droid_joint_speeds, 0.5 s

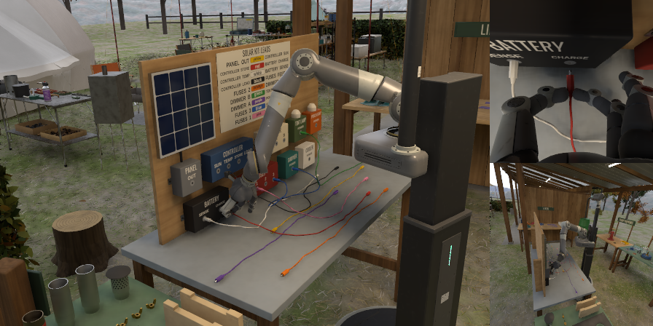R joints -36 63 23 99 83 -39 47, 501 477 50, 48 15 -86, 29 -96 -1, 6, tips 0 -17 158, 30 94 176, 0 12 161, -30 94 176. Torso joints 898. Base. Camera -923 1364 851, 78 -53 -33, -57 -82 -4

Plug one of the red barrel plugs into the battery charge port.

[-0.03, 0.04, -0.01, -0.12, 0.19, -0.03, -0.13, 1.00, 0.000, 0.000, 0.000, 0.000, 0.000, 0.000, 0.000, 0.000, 0.000, 0.000, 0.000, 0.000, 0.000, 0.000, 0.000, 0.000]
